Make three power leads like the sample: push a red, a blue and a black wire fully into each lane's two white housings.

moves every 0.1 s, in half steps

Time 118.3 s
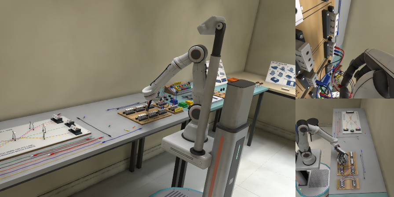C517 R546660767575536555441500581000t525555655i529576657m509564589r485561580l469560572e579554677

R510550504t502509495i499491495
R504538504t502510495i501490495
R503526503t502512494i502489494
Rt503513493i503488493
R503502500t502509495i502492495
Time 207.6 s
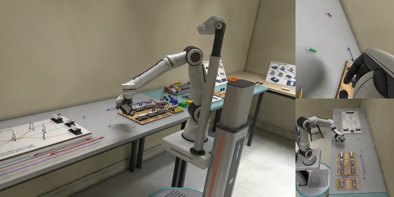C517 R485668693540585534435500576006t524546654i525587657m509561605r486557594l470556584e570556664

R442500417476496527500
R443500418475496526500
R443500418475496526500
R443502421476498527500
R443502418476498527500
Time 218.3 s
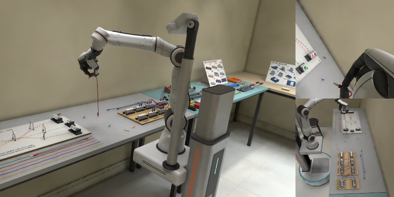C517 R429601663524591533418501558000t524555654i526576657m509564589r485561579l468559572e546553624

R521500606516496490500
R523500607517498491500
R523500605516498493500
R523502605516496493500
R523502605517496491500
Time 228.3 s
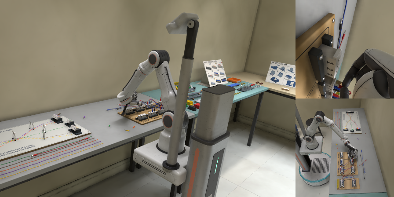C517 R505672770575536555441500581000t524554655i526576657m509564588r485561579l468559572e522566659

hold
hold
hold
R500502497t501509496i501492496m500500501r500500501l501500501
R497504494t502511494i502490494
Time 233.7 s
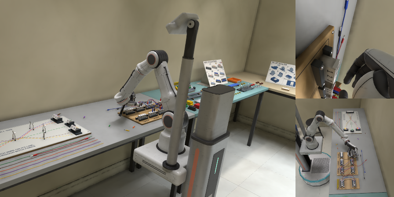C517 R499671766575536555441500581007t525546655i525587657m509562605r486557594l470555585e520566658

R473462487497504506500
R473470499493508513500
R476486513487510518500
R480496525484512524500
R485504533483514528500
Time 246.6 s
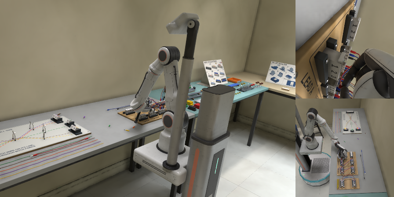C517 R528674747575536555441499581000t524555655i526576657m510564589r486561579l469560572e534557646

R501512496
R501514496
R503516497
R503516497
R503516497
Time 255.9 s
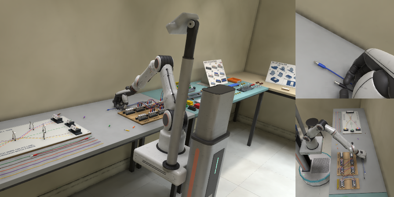C517 R467691774488598487426500567002t524550654i526584656m509562605r486557594l470555585e532576681

hold
hold
hold
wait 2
Rt500503500i500498500
R500498497t500506500i500495500
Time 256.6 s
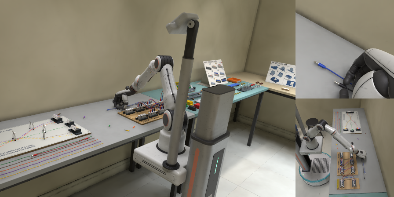C517 R467691774488598487426500567001t524550654i526584656m509562605r486557594l470555585e532576681

R500500497t500505500
R500500497t500504500i500495500
Rt500503500i501495500
Rt500503500i500499500
Rt501503498i501496498m500500499r500500498l500500499
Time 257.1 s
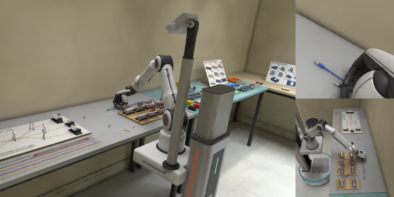C517 R466691774488598487426500567000t524556655i526579657m509562605r486557594l470555585e532576681

Ri501495498m500500497r500500497l500501497
Rm500500496r500500496
Rt500503499m500500496r500501496l501501497
Ri500496498l501500498
Rt500505498m500500497r499501497l500500498
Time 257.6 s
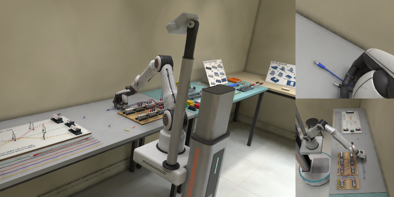C517 R466691774488598487426500567000t525556654i526577657m509562600r486558589l470556581e532576681

Ri501495498l500500498
Rt501506497i501494497m500500497r500501497l500501498
R501498499
R500492497t501507497i501493497m500500497r500501498l501501498
R500482497
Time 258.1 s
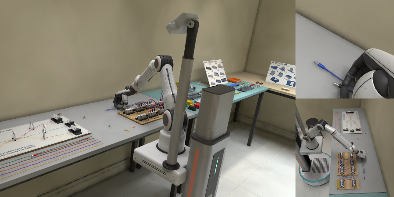C517 R466691774488598487426500567000t524556654i526577657m509562596r486559586l470557578e532576681

R501470499t501508496i502492496m500500498r499501498l500500498
R501464499t501509495i502491495m500501498r500501498l500500498
R501476499
Rt501511495i501490494m500501498r500501498l501501498
Rt501508496i501493496m500501497r499501497l500501498
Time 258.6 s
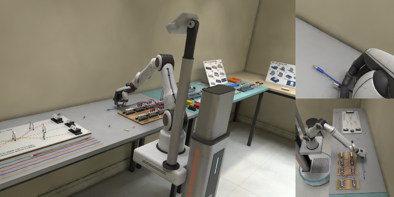C517 R467685774488598487426500567000t525556655i526577657m509563593r486560583l469558575e533574678

Rt501506497i501495497m500501496r499501497l500501497
R501494499r500501497l500501498
R504482504501500499500r500501498
R509468508506500497500
R513444513513498490500
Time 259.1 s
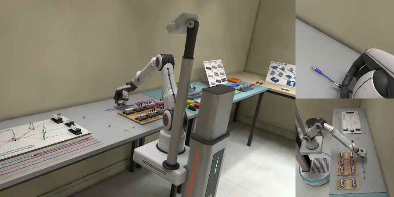C517 R467682775489599489426500567000t525556655i526577657m509564589r486561580l469559572e534573677

R517426514518494484500
R517414517524492479500t501507497i501493497
R517414517527492476500t501509496i501492496
R516414516530494476500t501510495i502491495
R513414516530492476500t501511494i502490494
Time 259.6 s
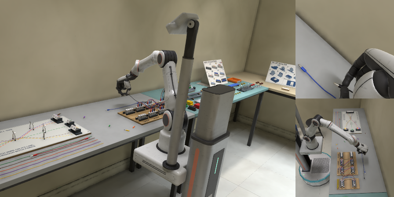C517 R473661781507599511422499563000t524556655i526577657m509564589r486561580l469559572e535565667

R506416514530492476500t501512494i502488493
R496416516530492476500t501513494i502488493
R487416513531492477500
R482414513531492477500
R480416511531492477500
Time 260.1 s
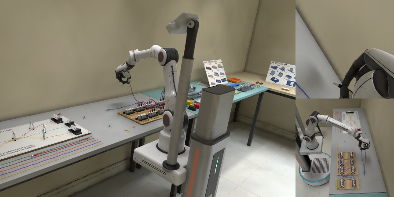C517 R472638786526589538418499557000t524556655i527577657m509564589r486561580l469559572e535561658

R479416513532492479500
R477422511532492479500
R473428507532494479500t502511494i502489493m500500499
R458450494534494480500t502513493i502488492
R441472483534492480500
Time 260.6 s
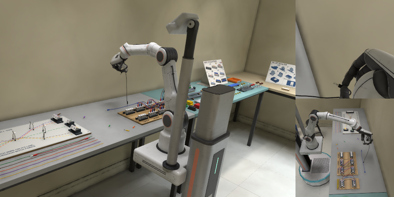C517 R465618790538568563415499552000t525556655i527577657m509564589r486561580l469559572e532560653

R426492472531492480500i502488493
R421506469528492483500
R435526472521494490500
R455544477513496493500
R483566486
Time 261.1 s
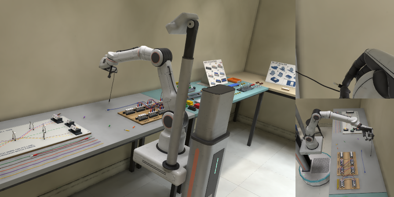C517 R448620784542548577412500547000t525556655i526577657m509564588r486561580l469559572e524562652

R506578489501500499500
R530580484501506499500
R544566476504510499500
R559552466503518497500
R575544459504524496500
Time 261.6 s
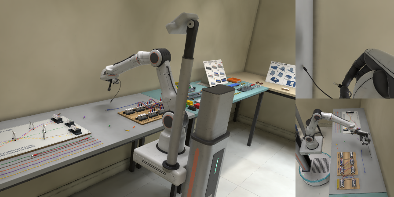C517 R455639779548545575416500554000t525556655i526577657m509564588r486561580l469559572e523562651

R582540455506526494500
R583538456506528494500
R583536456504528493500
R583538456504528493500
R581540456503528494500
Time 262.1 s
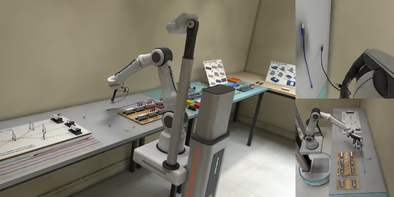C517 R478650766565539565430499571000t525556655i526577657m509564588r486561580l469559572e525560648

R573540460503526494500
R557544469503520494500
R537548477501514496500
R524552484
R516550487
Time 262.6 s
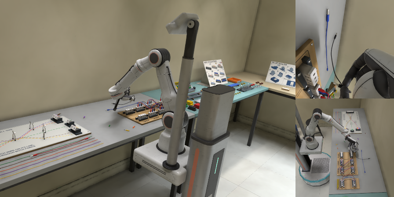C517 R491662758575536555441499581000t525556655i526577657m509564588r486561580l469559572e521562650

R510538490
R506522494
R504510499
Rt501509495i502491495
Rt500505497i501494497l500500499
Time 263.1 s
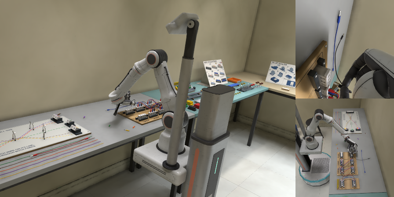C517 R492668757576535555441500581000t525556655i526577657m509564588r486561580l469559572e519564652

hold
Rt500506497
Rl501500500
hold
R503498500
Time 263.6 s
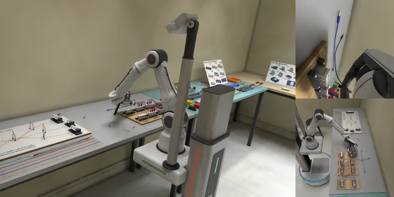C517 R492668757576536555441500581000t524556655i526577657m509564588r486561579l469560572e519564652

hold
hold
hold
hold
hold
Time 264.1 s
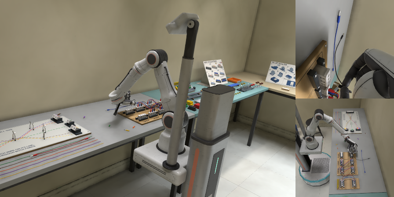C517 R492668757576536555441500581000t524556655i526577657m509564588r486561579l469560572e519564652

hold
hold
hold
hold
hold
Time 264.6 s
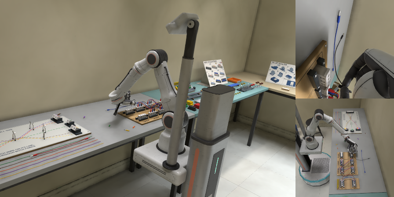C517 R492668757576536555441500581000t524556655i526577657m509564588r486561579l469560572e519564652

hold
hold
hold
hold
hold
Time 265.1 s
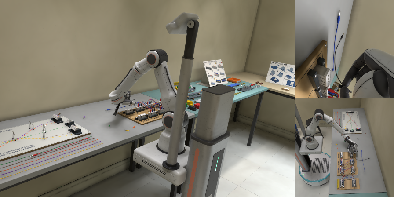C517 R492668757576536555441500581000t524556655i526577657m509564588r486561579l469560572e519564652

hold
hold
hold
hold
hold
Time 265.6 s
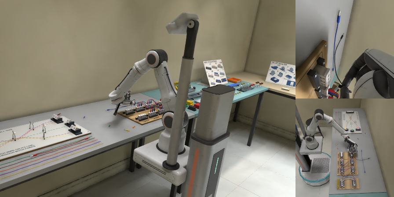C517 R492668757576536555441500581000t524556655i526577657m509564588r486561579l469560572e519564652

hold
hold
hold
R501500499
R503508497
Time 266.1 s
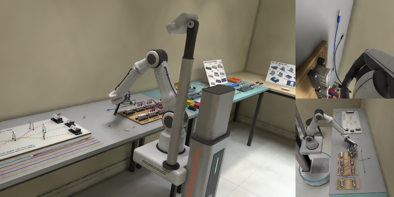C517 R492668757576536555441500581000t524556655i526577657m509564588r486561579l469560572e519564652

R504514496
R504514496
R503510497
R501506499
R503504500
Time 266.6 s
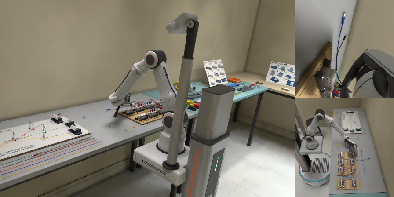C517 R493672757576535555441500581000t524556655i526577657m509564588r486561579l469560572e517565653

R503502500
hold
hold
R499502496t500507496i501493496m500500501l501500501
R499504493t501511494i502490494
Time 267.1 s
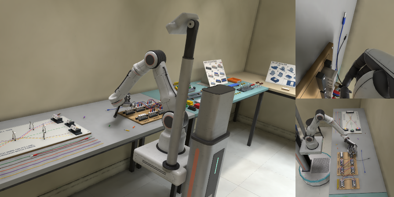C517 R492672756576536555441500581000t524556655i526577657m509564589r486561580l469560572e517566654

R499508493t501513494i502488493
R499510493t502515492i503486491
R500510494t503517491i504484490
R501508496t503519489i504481488
R503506497t504521488i505479487
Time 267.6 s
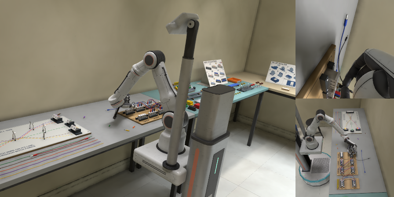C517 R492674756576535555441499581000t523557655i526577657m509564589r486561580l469560572e516566654

R503506497t504523486i505477485
R504508496
R503512494
R503514494i505477484
R504516496
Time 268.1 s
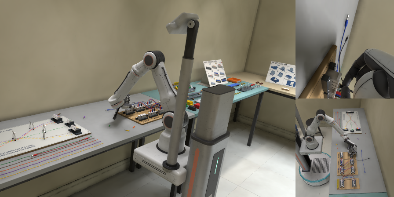C517 R492675755575536555441499581000t522557654i526578658m509564589r486561580l469560572e515567654

R504518496
R504512496
R504512496
hold
R504512496
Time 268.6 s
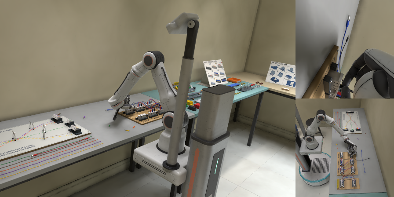C517 R492676755575536555441499581000t522557654i526578658m509564589r486561580l469560572e514567655

hold
hold
R504506496
R503502497
R503498497
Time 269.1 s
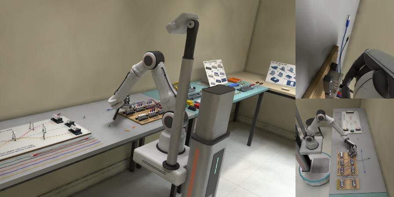C517 R492676756575536555441499581000t522557654i526578658m509564589r486561580l469560572e515567655

R501494499
R501492499
hold
hold
R501498499
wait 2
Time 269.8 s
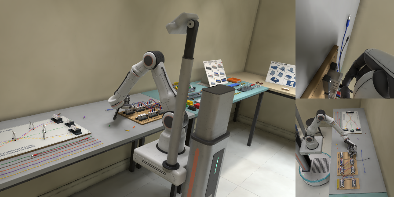C517 R492675756576535555441500581000t523557655i527578658m509564589r486561580l469560572e515567655

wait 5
Rt504522487i504478486
Rt502511495i502489494
R500496497t500499500i500499500
Ri500501500r501500500l499500500
Rt500498500i500502500
Rt500498500i500503500
Rt500496500i500504500
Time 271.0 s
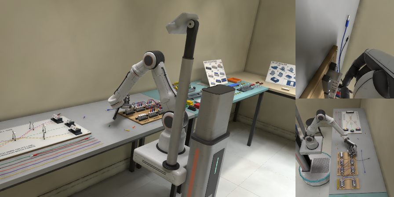C517 R492675755576536555441500581000t523555655i526580658m509564589r487561580l468559572e515567654

R501498499t501492500i499508499m500498506r499498505l502498505
Ri499506499m500497510r499499506l501499505
Rm500497511r499497510l501498505
Rm499500509l501497505
Rm499501506r500499503l501497505
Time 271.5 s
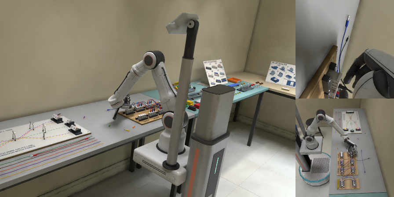C517 R492675755576536555441500581006t524547655i525587657m509561602r486558590l469556580e515567654

Rm500500503r500500503l501499506
R501498499m500500502r500500503l501500503
R499496496l501500502
R491492492r500499502
R486488489l500500501
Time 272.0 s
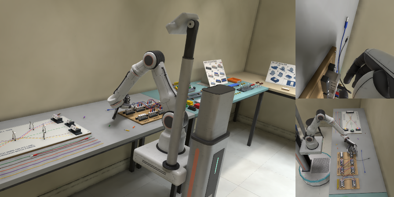C517 R490674754575536555441500581006t524547655i525587657m509561605r486557593l470555584e515567654

R482478484
R476464482
R472462486499504504500
R473470499494510511500
R477482514490516516500
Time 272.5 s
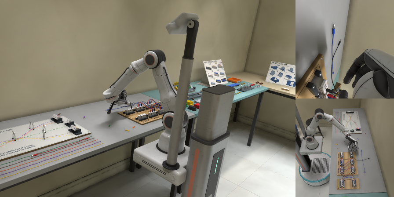C517 R483667752576541550445499584006t524547655i525587657m509561605r486557594l470555585e516565650

R482494530487520521500
R485504538486522525500
R485506541486522525500
R486504540487522527500
R485500541490522530500
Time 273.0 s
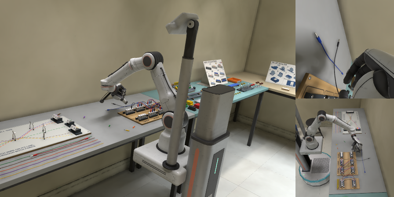C517 R478669761572563528464500593006t524547655i525587657m509561605r486557594l470555585e514569657

R489500540492522528500
R487500541493522530500
R486500540494522531500
R486498540496522530500
R489500540496522530500
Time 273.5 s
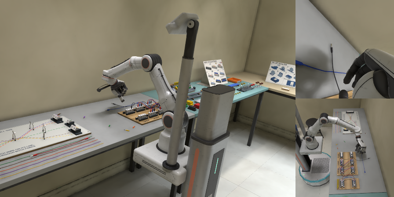C517 R473671771557582509485500599006t524547655i525587657m509561605r486557594l470555585e513573665

R489502540496522530500
R489500540499522530500
R489500537501522530500
R489502537503524531500
R490502535501524530500
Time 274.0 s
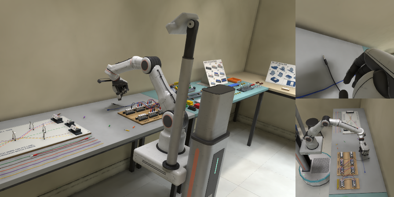C517 R469672781532595498508500600006t524547655i525587657m509561605r486557594l470555585e513578672

R490502535503522528500
R490502535504522530500
R490504535507522530500
R490508533507522530500
R493514527509522528500
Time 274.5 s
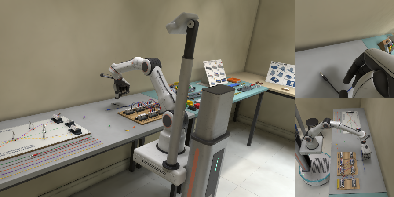C517 R464675790505600498528500596006t524547655i525587657m509561605r486557594l470555585e514582677

R494520523510522527500
R494526520511522525500
R496530518510520524500
R494526514507516518500
R496518510506510511500
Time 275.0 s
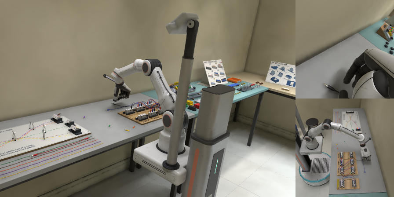C517 R461682796485599506545501589006t524547655i525587657m509561605r486557594l470555585e515583680

R497508506
hold
hold
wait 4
R500498497
hold
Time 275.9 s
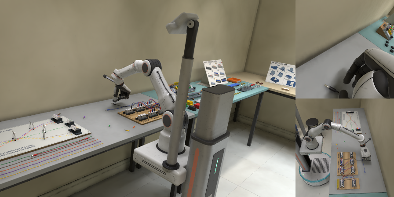C517 R461683797485599508546500589006t524547655i525587657m509561605r486557594l470555585e515584680

hold
R500498500
R494508503
R489520506
R486534509
R486536509501500501500
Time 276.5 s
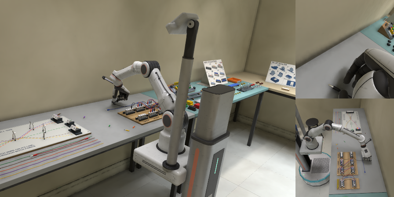C517 R459687798485599507546500589006t524547655i525587657m509561605r486557594l470555585e513587682

R492528506
R496516501
hold
hold
Rt501502500i500497500
Rt500504500i500495500
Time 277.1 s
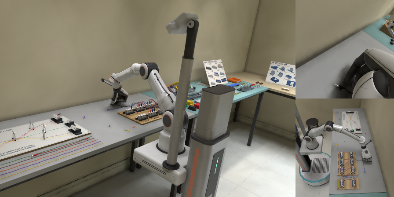C517 R457691799484598508546500589005t524548655i526587657m509561605r486557594l470555585e511590684

R500502500i500495500
Rt500503500i500495500
Rt500503500i500495500
Ri500495500
Rt500503500i500495500
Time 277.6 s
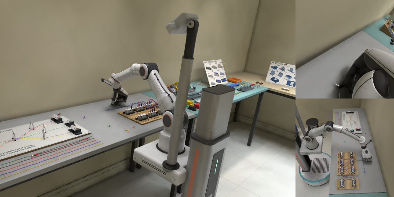C517 R457691799484598508546500589000t524553654i526579657m509561605r486557594l470555585e511590684

Rt500503500i500495500
Rt500499500i500499500
Rt501502499i501497498m500501499r500500498l501501499
Rm500501497r500500497l501501497
Rt501504499i501496499m500500496r500500496
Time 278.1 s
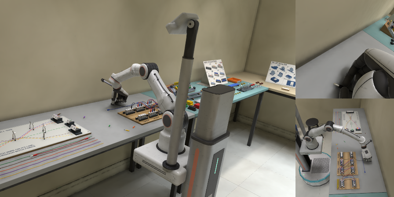C517 R457691799484598508546500589000t524554654i527577656m509562603r486557592l470556584e511590684

Rm500500497r500501496l500500497
Ri500497499m500500498
Rt500503499l500500498
Rm500500499
R503498497
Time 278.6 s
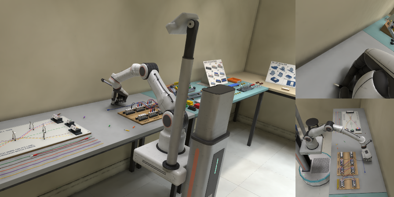C517 R457691799484598508546500589000t524554654i526576656m509562600r486558588l470556580e511590684

R503492497
R501484499
R501470499
R501464499t501504498i501496498m500500499r500500499
R501474499
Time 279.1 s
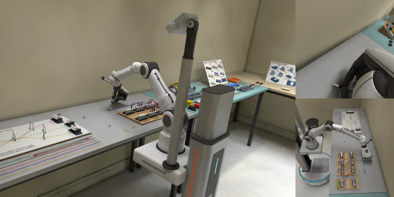C517 R457686799484598508546500589000t524554654i526576656m509562600r486558588l470556580e512588683

hold
Rt500505498m500500498r500501498l501501499
Rt500506498i500495498m500500497l500501498
R500496497m500500496r500501496l501501497
R504486493500498497500m500500496r500501496l500501497
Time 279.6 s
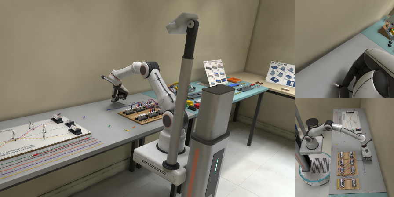C517 R457685799484598508545500589000t524555654i526576657m509562595r486559585l470557577e512588682

R508474489499496496500m500500496r499501496l501501497
R514456480496490490500m500500496r499501496l500501497
R518444473493484482500
R520434469493480476500t501506497i501494497m500501497r500502497l500501498
R520436469490478473500t501507497i501493496m500502498
